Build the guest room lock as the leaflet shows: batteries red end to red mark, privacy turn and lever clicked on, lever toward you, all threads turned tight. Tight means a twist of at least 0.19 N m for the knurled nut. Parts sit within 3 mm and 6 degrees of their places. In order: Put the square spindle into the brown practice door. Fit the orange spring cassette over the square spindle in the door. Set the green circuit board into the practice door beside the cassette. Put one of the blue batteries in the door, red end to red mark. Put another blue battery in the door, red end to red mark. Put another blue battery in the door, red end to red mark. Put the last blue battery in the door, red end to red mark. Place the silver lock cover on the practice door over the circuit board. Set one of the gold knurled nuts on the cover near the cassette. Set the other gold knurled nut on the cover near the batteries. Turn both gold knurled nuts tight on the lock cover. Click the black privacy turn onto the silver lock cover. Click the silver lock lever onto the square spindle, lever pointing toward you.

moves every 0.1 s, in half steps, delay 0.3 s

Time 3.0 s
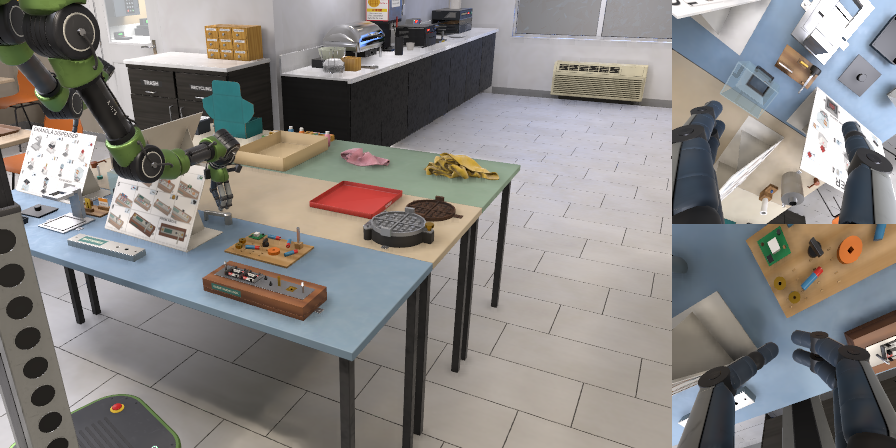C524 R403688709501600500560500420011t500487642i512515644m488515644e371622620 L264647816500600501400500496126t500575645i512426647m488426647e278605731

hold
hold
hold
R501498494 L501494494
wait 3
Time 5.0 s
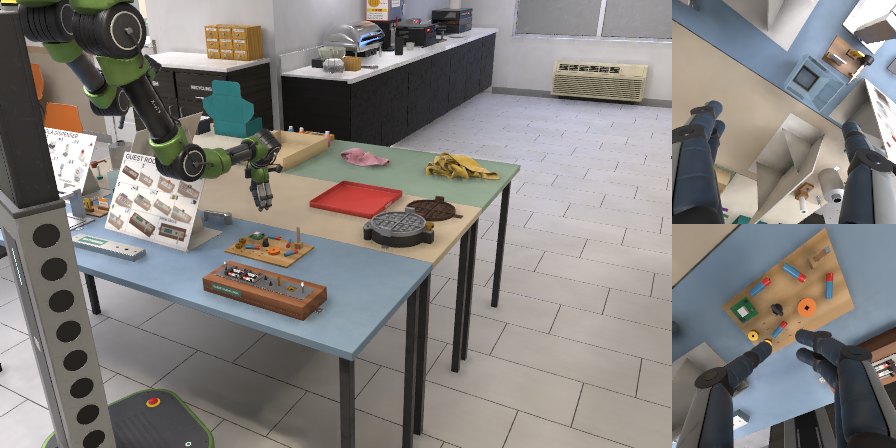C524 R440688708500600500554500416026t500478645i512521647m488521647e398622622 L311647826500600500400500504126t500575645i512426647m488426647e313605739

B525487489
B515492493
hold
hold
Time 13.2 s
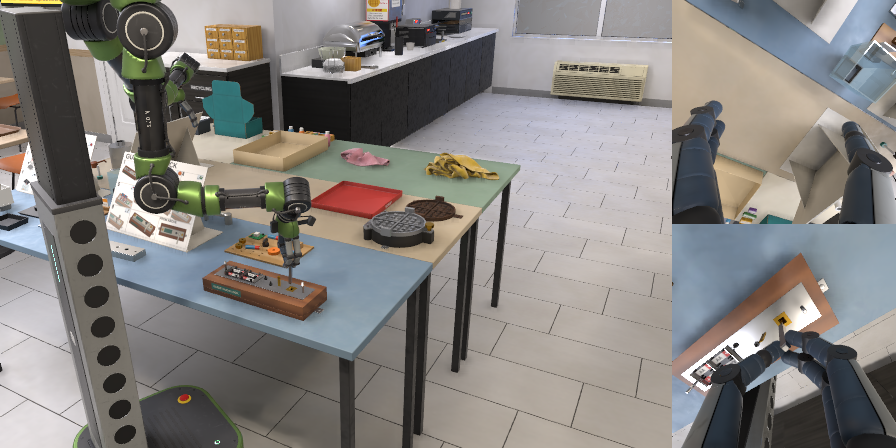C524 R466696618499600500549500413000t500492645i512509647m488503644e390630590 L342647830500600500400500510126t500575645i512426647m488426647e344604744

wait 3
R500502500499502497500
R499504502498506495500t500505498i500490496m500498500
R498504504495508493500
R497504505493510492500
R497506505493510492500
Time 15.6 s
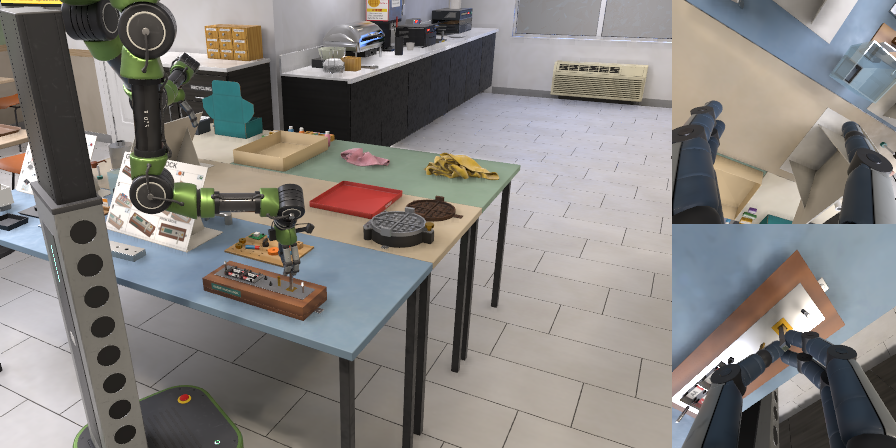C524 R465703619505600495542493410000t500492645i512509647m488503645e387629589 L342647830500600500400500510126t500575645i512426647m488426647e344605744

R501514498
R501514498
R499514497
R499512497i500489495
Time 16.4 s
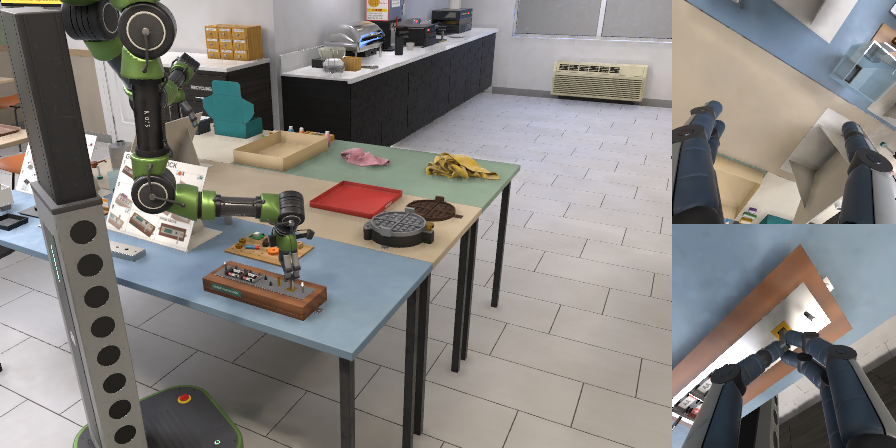C524 R465708619505600495542493410000t500492645i512509647m488503645e388629590 L342647830500600500400500510126t500575645i512426647m488426647e344605744

hold
Rt500504499i500492497
Rt500501500i500497499m500499500
Rt500499500i500501500m500501500
Rt500498500i500502500m500502500
Rt500497500i500503500m500504500
Rt500496500i500504500m500505500
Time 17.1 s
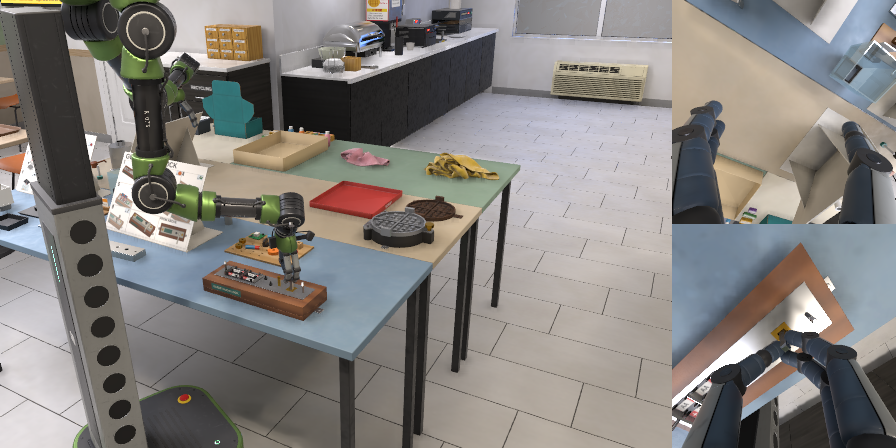C524 R465709619505600495542493410000t500492645i512510647m488503645e389629590 L342647830500600500400500510126t500575645i512426647m488426647e344604744

Rt500489500i500509500m500513501
Rt500491500i500507499m500512501
Rm500510501
Rm500506501
R499498497
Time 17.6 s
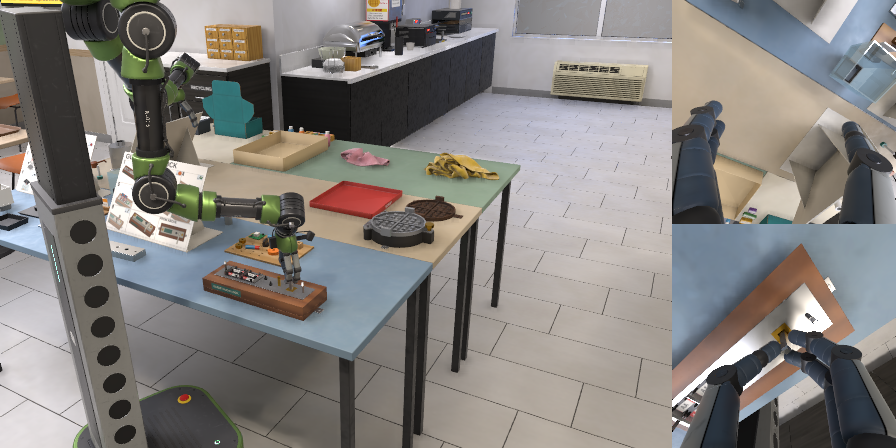C524 R466709619505600495542493410008t500487645i512514647m488508645e389629590 L342647830500600500400500510126t500575645i512426647m488426647e344605744

R499490497
R499480497t500495500i500505500m500506500
R498462504t500487500i500513500m500513500
R494450515
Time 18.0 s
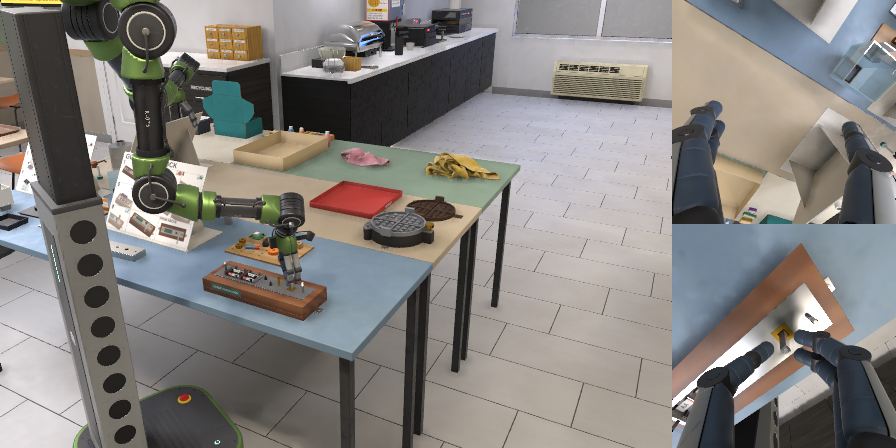C524 R466709619505600495542493410021t500480645i512519646m488518646e389629590 L342647830500600500400500510126t500575645i512426647m488426647e344605744

R487452547502504501500m500509500
R479466584501508503500i500504500
R472482616503514504500
R467494634504518502500
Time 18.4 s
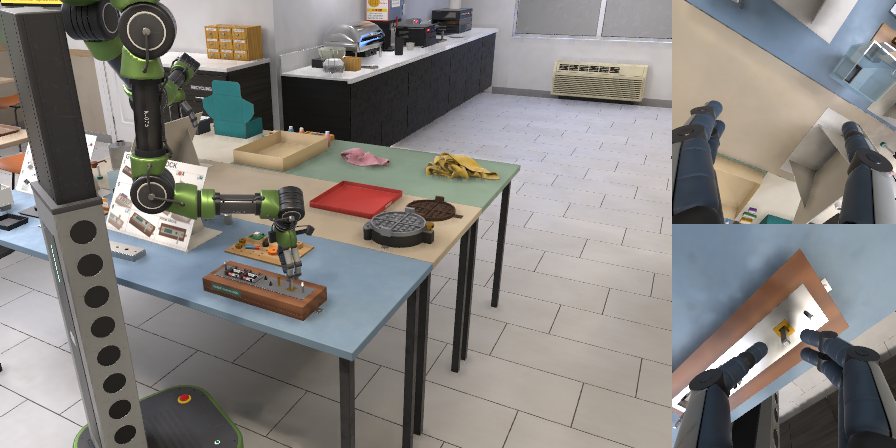C524 R465705620505600495542493410036t500473645i512526646m488526646e387629589 L342647830500600500400500510126t500575645i512426647m488426647e344605744

R463504641505522503500
R464510644505522503500
R464514644505524503500
R464518644507524504500
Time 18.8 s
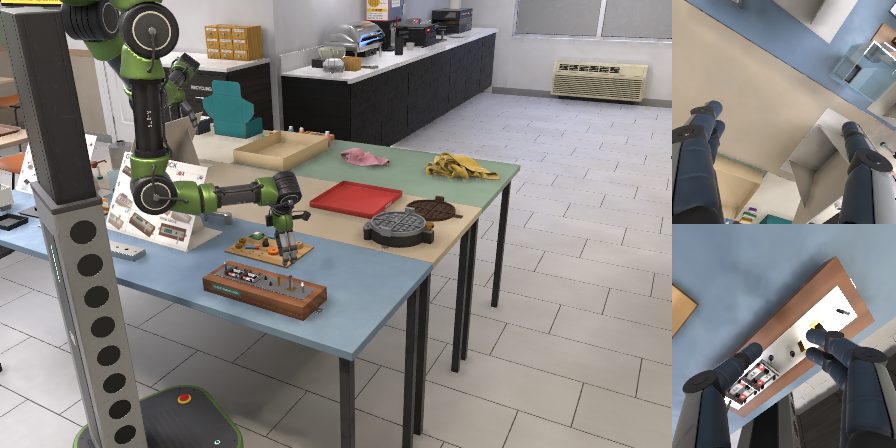C524 R462699635504600495538494408048t500467645i512532646m488532646e389629587 L342647830500600500400500510126t500575645i512426647m488426647e344605744

R464522644507526504500
R464526644508524502500
R465532637506522501500
R467536629506518501500
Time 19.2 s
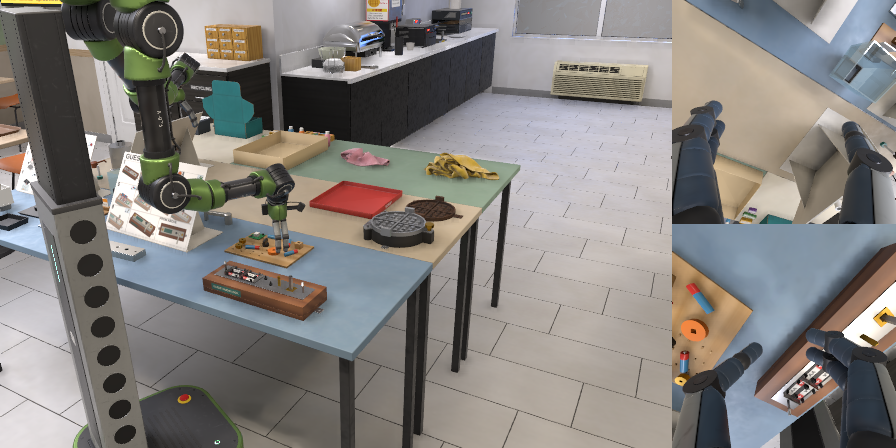C524 R455702662502600496523496403048t500467645i512532646m488532646e396630590 L342647830500600500400500510126t500575645i512426647m488426647e344605744

R471538609504514500500
R478536586504510500500
R486530553
R492524528
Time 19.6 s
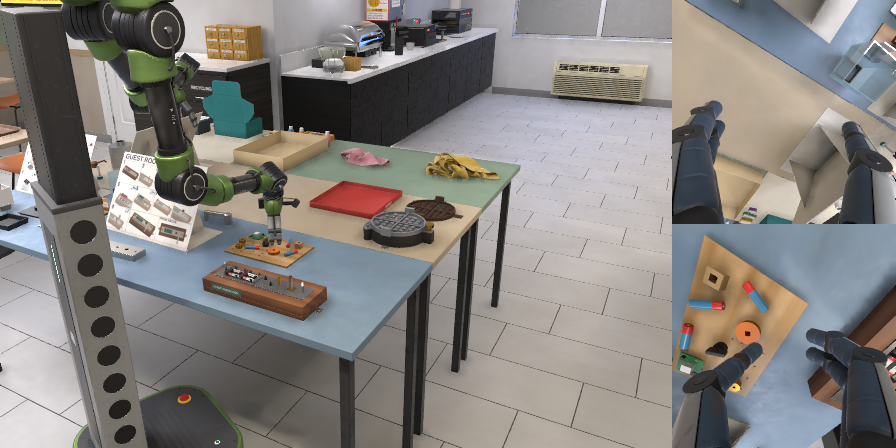C524 R450706684500600498512498401048t500467645i512532646m488532646e404629600 L342647830500600500400500510126t500575645i512426647m488426647e344605744

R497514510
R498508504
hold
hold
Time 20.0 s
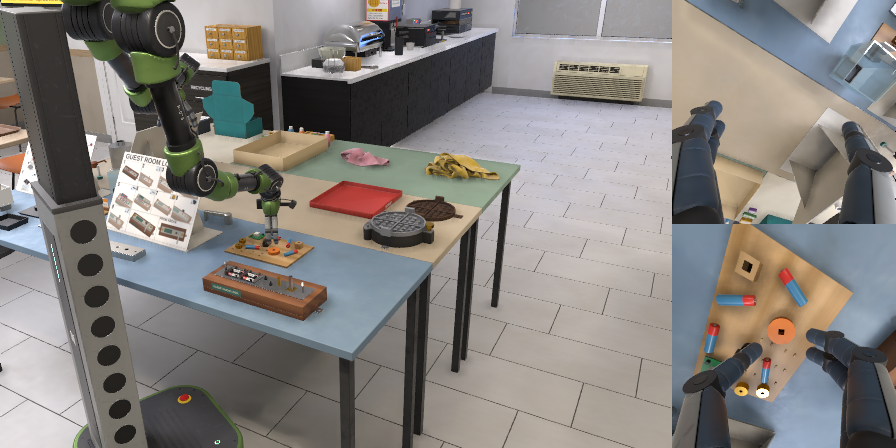C524 R446712698500600499506499400048t500467645i512532646m488532646e408628609 L342647830500600500400500510126t500575645i512426647m488426647e344605744

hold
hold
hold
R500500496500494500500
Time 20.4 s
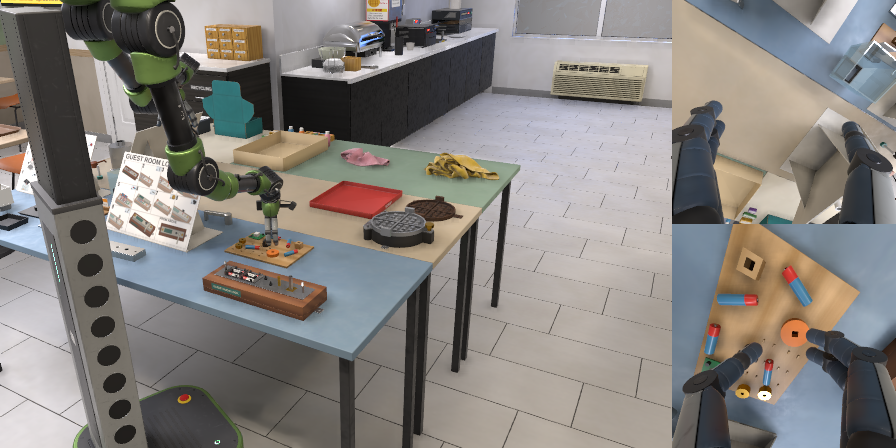C524 R446714699500600500506500400048t500467645i512532646m488532646e408627610 L342647830500600500400500510126t500575645i512426647m488426647e344605744

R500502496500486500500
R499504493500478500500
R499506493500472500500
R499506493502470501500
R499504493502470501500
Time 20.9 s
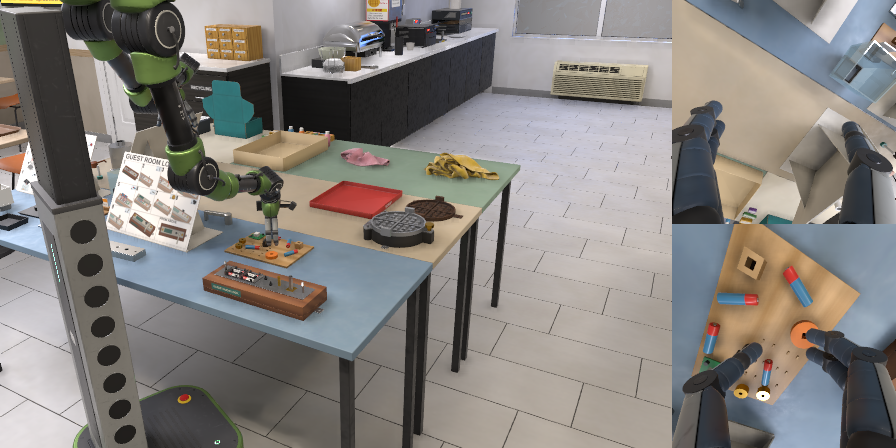C524 R446714699500600500508500400048t500467645i512532646m488532646e408627610 L342647830500600500400500510126t500575645i512426647m488426647e344605744

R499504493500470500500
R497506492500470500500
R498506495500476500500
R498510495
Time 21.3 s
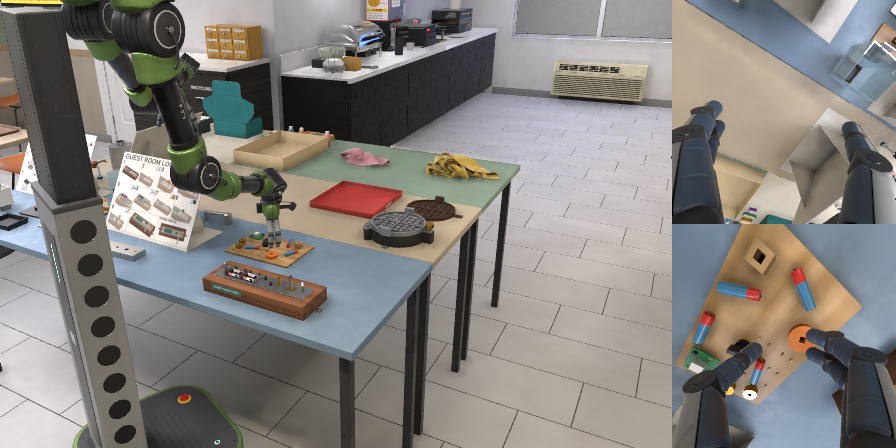C524 R446715698500600500526500403048t500467645i512532646m488532646e410627612 L342647830500600500400500510126t500575645i512426647m488426647e344605744

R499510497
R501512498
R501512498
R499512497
